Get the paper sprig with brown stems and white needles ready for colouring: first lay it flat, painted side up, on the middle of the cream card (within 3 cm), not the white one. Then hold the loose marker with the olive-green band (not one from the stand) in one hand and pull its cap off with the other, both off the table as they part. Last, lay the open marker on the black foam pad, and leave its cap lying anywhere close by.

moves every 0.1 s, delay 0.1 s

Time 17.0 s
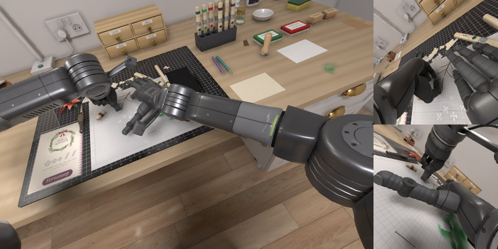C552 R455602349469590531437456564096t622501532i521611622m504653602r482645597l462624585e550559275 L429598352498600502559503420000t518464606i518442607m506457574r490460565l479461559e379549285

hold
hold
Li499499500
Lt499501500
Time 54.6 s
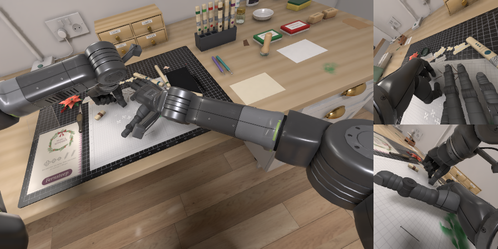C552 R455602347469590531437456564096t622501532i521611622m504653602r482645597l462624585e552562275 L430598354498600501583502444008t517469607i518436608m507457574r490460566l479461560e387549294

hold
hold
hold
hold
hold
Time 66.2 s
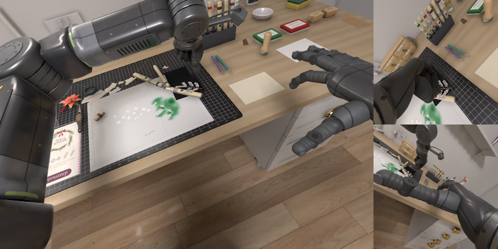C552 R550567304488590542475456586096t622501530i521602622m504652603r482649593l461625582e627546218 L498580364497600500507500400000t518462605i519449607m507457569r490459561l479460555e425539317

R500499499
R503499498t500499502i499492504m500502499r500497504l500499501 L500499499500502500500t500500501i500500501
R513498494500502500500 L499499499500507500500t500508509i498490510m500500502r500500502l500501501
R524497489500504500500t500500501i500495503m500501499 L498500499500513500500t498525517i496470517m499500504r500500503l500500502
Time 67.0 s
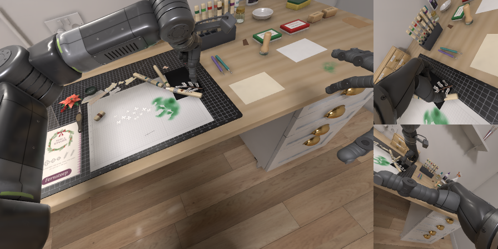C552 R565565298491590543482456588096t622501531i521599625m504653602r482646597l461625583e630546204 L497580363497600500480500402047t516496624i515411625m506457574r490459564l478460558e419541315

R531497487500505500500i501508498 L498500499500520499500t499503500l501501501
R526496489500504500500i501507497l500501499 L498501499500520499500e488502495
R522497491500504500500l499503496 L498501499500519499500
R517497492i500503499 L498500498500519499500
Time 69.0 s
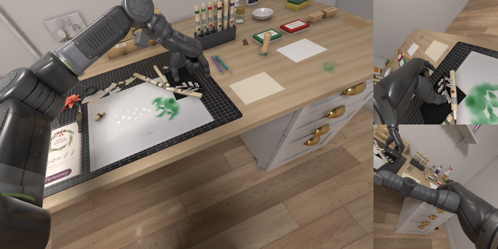C552 R581564292495590543490456589096t622501531i522610623m504653602r482646597l461625583e630547185 L495584362503600500400503503055t515501624i515406625m506457574r490459566l479461559e414551314

L498501498500519499500
L498500499500518499500
L498500499500516500500
L499500499500513500500
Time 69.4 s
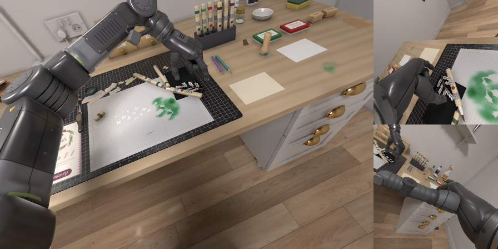C552 R581564292495590543490456589096t622501531i522610623m504653602r482646597l461625583e630547185 L494585362504600499404504529055t515501624i515406625m506457574r490459566l479461559e420552316

L500499499500508500500
hold
hold
L499499499
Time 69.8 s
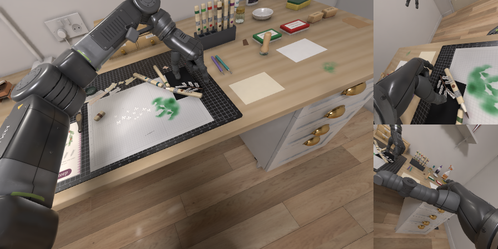C552 R581564291495590544490456589096t622501531i522610623m504653602r482646597l461625583e630547185 L494585362503600498408504539055t515501624i515406625m506457574r490459566l479461559e424552317

hold
hold
L498500500
R499499500
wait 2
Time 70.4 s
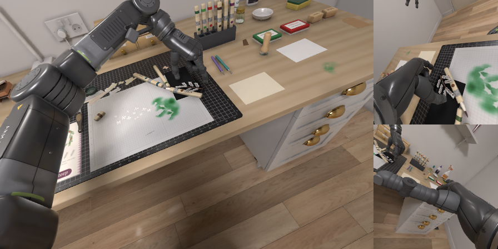C552 R581564292495590544490456589096t622501531i522610623m504653602r482646597l461625583e630547185 L494585362503600498408504538055t515501624i515406625m506457574r490459566l479461559e423552317

hold
L497503497501505501500t500496500i500504500e502498501
L496509496501509501500t500494499i500503500
L495512496501510501500t501485501i501513501m500500499r500500499l500500499
L496513496501509501500t500499500i500502499m501500500r500500501l500500501
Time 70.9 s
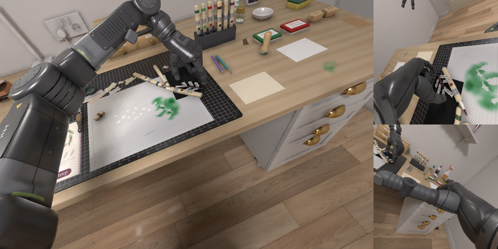C552 R581564292495590543490456589096t622501531i522610623m504653602r482646597l461625583e630547185 L493587361502600499410503544050t515497624i515408625m506457574r490459566l479461559e424552317

L497511497t500496500i500505500l500500501
L499509498t501486499i501515499m500500498r500500498l500500499
Lt500501499i500499500m500500501r500501500l501500500
Lt500494500i500507499m500500499r500500498l501500498
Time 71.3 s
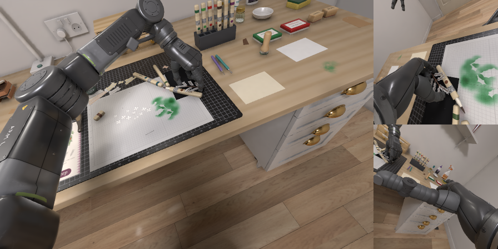C552 R581564292495590543490456589096t622501531i522610623m504653602r482646597l461625583e630547185 L492592360501600500414501551037t515489624i515418625m507457573r490459566l478461560e424554317

Lt501489500i500511499m500500497r500500497l501500497
Li501512499
Lm500500497r500500497l501500497
Lt501497500i501503500m500500497r500500497l501499498
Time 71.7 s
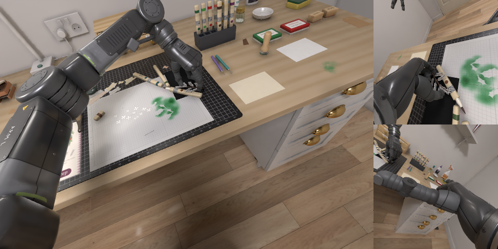C552 R581564292495590544490456589096t622501531i522610623m504653602r482646597l461625583e630547185 L492591360501600500414501551033t515486625i515421625m506457571r490460562l479461556e424554317

Lt500502500i500498500m500500497l500499498
L499499499m500499498r500499499
L499496499
L499491499m500500501l500500501
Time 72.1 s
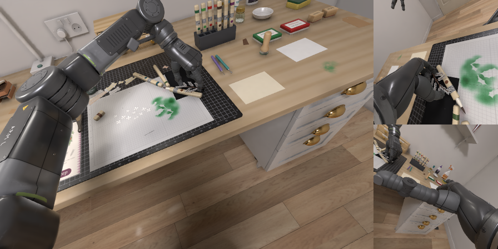C552 R581564292495590543490456589096t622501531i522610623m504653602r482646597l461625583e630547185 L492591361501600500414501551036t515488625i515419625m506456567r490460560l479460554e424554317

L500488499
L500490499t500498500i500502500
Lt500497500i500503500m500500499
Lt501496500i501504500r500499499l500500499
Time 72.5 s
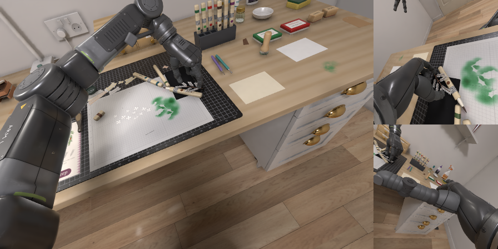C552 R581564292495590544490456589096t622501531i522610623m504653602r482646597l461625583e630547185 L492588360501600500414501551036t515488625i515419625m506456568r490459560l478460555e425552317

Lt501496500i501504500m500499498l500499499
Lt500496499i500504499r500499499
L499499499t500499500i499500500
L497500500t500507500i499493500m500501504r500500502l501501502
L497501501t500514500i500485501m500501507l500501503
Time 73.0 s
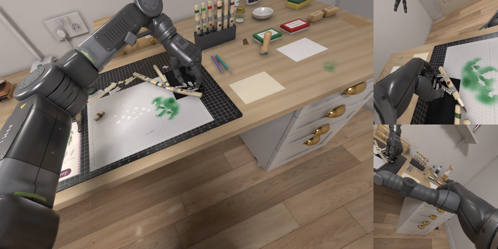C552 R581564292495590544490456589096t622501531i522610623m504653602r482646597l461625583e630547185 L492588360501600500414501551029t515483624i515424625m506455566r490458559l478459554e425552317

L498503500t500514500i500486501m500501507r500503504l500500503
L499505499i500491500r500502504l500500503
L499506499m500500502
L500505499t500502500r500500502
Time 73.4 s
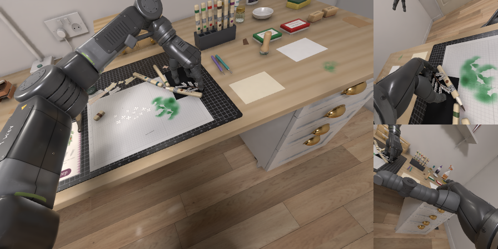C552 R581564292495590543490456589096t622501531i522610623m504653602r482646597l461625583e630547185 L491590361501600500414501551050t515498624i515408626m506457574r490460564l478460558e424553317

L500504499r500500502
L500502499l500501501
hold
hold
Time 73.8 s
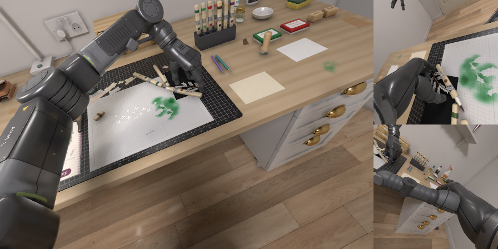C552 R581564292495590543490456589096t622501531i522610623m504653602r482646597l461625583e630547185 L491592361501600500414501551052t515499624i515408625m506457574r490460566l478461559e424554317

L499499499
Lt500498500i500504498l501500500
L500500499t500494496i500510489
L501500498t500490489i500512484
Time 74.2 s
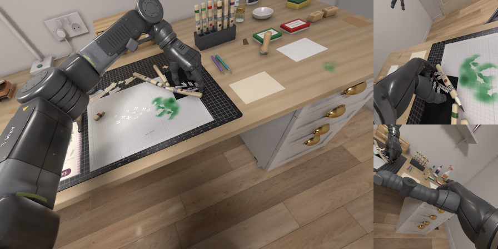C552 R581564292495590544490456589096t622501531i522610623m504653602r482646597l461625583e630547185 L491592361501600500414501551049t515498624i515411624m506457574r490460566l479461559e424554317

Lt500489484i500503492
Lt500494489i500501495
Lt499499499i500502498m500500499r500499499
Lt500499498i500502496m500499500r500499500
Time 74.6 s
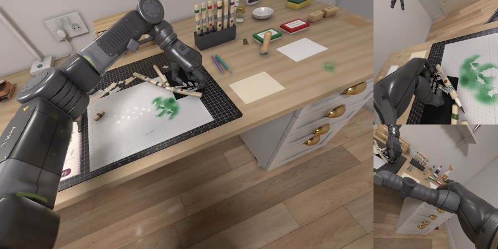C552 R581564292495590543490456589096t622501531i522610623m504653602r482646597l461625583e630547185 L491592360501600500414501551033t515486610i515419612m506457574r490460566l479461559e424554317

Lt500499498i500500501m500500499r500500499
Lm500500499r500500499l500500499
Li500499500m500500501r499500500l500500501
Lt501502504i500497504m500500501r500500501l500500501
Lt503509511i499488511r500500501
Lt500518514i499478512
Lt499523510i500479507
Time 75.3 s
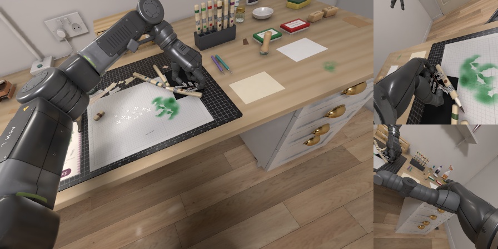C552 R581564292495590543490456589096t622501531i522610623m504653602r482646597l461625583e630547185 L491592360501600500414501551038t516488614i515415617m506456574r490460566l479461560e424554317

Lt499517504i501491503
Lt499509500
Li501500500
hold
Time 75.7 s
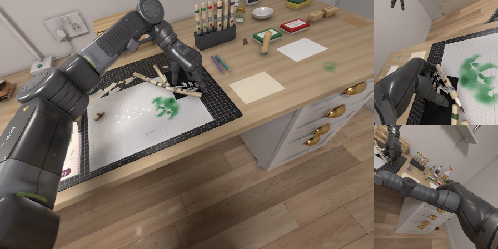C552 R581564292495590543490456589096t622501531i522610623m504653602r482646597l461625583e630547185 L491592360501600500414501551070t516511623i515397624m506456574r490460566l479461560e424554317

hold
Lt500493501i500507501
Lt500488501i500513501
Lt500485501i500516501
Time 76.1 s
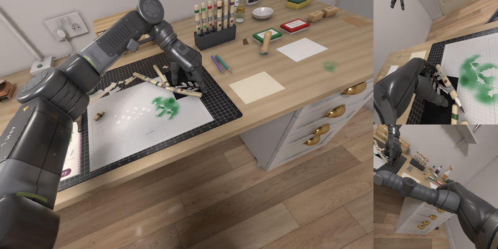C552 R581564292495590543490456589096t622501531i522610623m504653602r482646597l461625583e630547185 L491592360501600500414501551065t515508624i515400625m506456574r490460566l479461560e424554317

Lt500488500i500514500
Lt500488500i500514500
Lt500487500i500507500
Lt500494500i500506500
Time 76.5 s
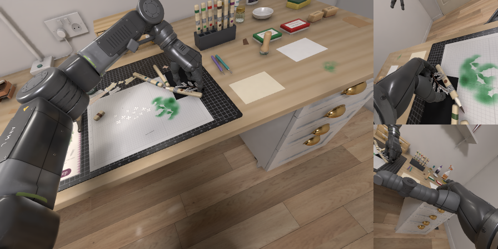C552 R581564292495590543490456589096t622501531i522610623m504653602r482646597l461625583e630547185 L491592360501600500414501551039t515492624i515418625m506456574r490460566l479461560e424554317

Lt500499500i500501500r500500499l500500499
Lt500501500i500502500m500500499
hold
Lm500500498r500500499l500500499
Lt500499500i500501500
hold
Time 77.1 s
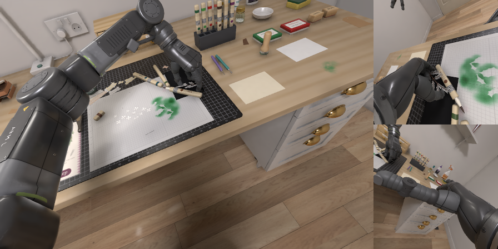C552 R581564292495590543490456589096t622501531i522610623m504653602r482646597l461625583e630547185 L491592360501600500414501551034t515488624i516422625m506456573r490460565l479461559e424554317

hold
L501499499t500501500i500499500
Lt500504500i500494500m500500501r500500501l500500501
Lt500505500i500491500m500500502
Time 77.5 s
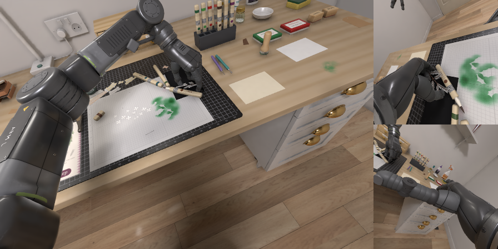C552 R581564292495590543490456589096t622501531i522610623m504653602r482646597l461625583e630547185 L492592360501600500414501551034t515488624i516422625m506456572r490460565l478461558e424554317

Lt500505500
hold
hold
hold
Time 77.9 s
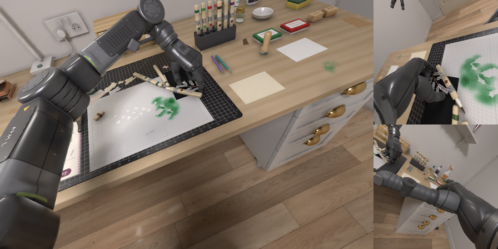C552 R581564292495590543490456589096t622501531i522610623m504653602r482646597l461625583e630547185 L492592360501600500414501551044t515493624i516413625m506456574r490460566l478461559e424554317

hold
L499498500
L498498500500502500500
L496498501500504500500
L495499502500505500500
L495499503500505500500
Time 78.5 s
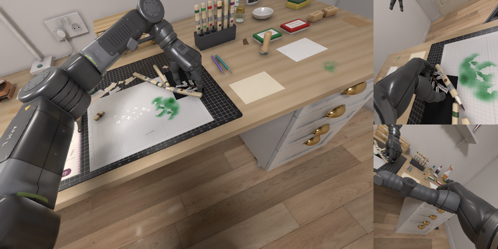C552 R581564292495590544490456589096t622501531i522610623m504653602r482646597l461625583e630547185 L491592361501600499416501554044t515493624i516413625m506456574r490460566l478461559e425554317

L495499503500505500500
L495498504501505500500
L495498503501505500500
L496498503500505500500
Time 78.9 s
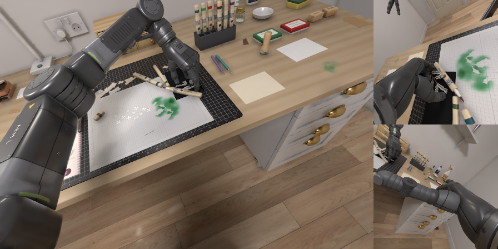C552 R581564292495590543490456589096t622501531i522610623m504653602r482646597l461625583e630547185 L489592363501600500420501560044t515493624i516413625m506456574r490460566l478461559e428554318

L496499502500504501500
hold
hold
hold
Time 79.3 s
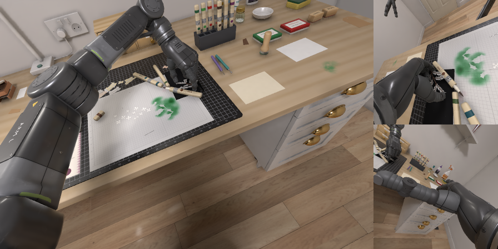C552 R581564292495590543490456589096t622501531i522610623m504653602r482646597l461625583e630547185 L488592364501600500423501563044t515493624i516413625m506456574r490460566l478461559e430553319

hold
Lt500505500i500495500
Lt500508500i500492500
hold
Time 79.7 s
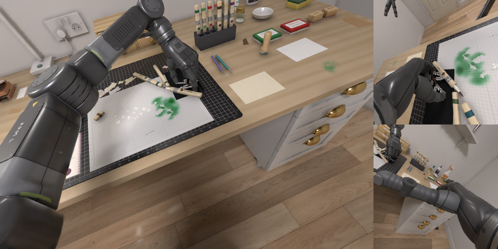C552 R581564292495590543490456589096t622501531i522610623m504653602r482646597l461625583e630547185 L488592364500600500423500563048t515496625i515410625m506456574r490460566l478461559e430553319

L500498499
hold
hold
hold
hold
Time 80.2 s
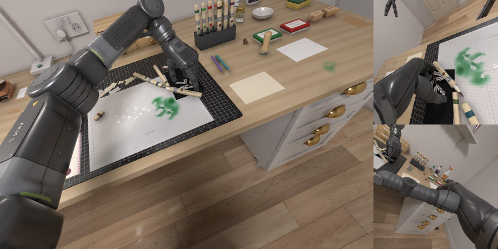C552 R581564292495590543490456589096t622501531i522610623m504653602r482646597l461625583e630547185 L488592364500600500423500563055t515501625i515405625m506456574r490460566l478461559e430553319

L500497499
L501495499
L501491500
L499487500
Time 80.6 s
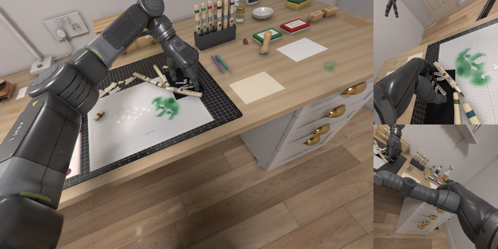C552 R581564292495590543490456589096t622501531i522610623m504653602r482646597l461625583e630547185 L488591364500600500423500563055t515501625i515405625m506456574r490460566l478461559e431553319

L497483501
L495481502
L495485502
hold
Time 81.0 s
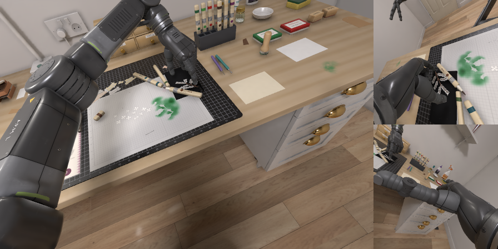C552 R581564292495590544490456589096t622501531i522610623m504653602r482646597l461625583e630547185 L487584365500600500423501563055t515501625i515405625m506456574r490460566l478461559e432550319

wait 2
Lt500501500i500499500
Lt500503500i500496500
Lt500507500i500493500
Lt500509499i500492499
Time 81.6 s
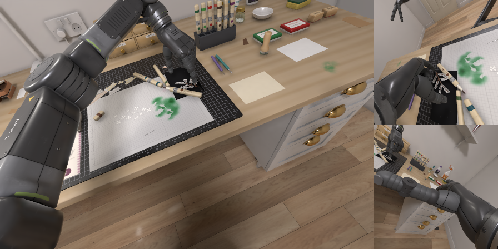C552 R581564292495590543490456589096t622501531i522610623m504653602r482646597l461625583e630547185 L487583365500600500423500563059t515503625i515402625m506456574r490460566l478461559e432549319

Lt500507498i500494498
Lt500504499
hold
hold
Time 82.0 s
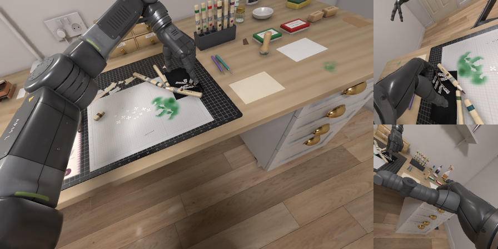C552 R581564292495590543490456589096t622501531i522610623m504653602r482646597l461625583e630547185 L487583365500600500423500563070t515512623i515398625m506456574r490460566l478461559e432549319

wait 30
L499499500500494499500t500493501i499502500
L498500501500488499500t500487501i500507500
L497500501500484500500t500485500i500510500e482501496
L497500500500483500500t500488496
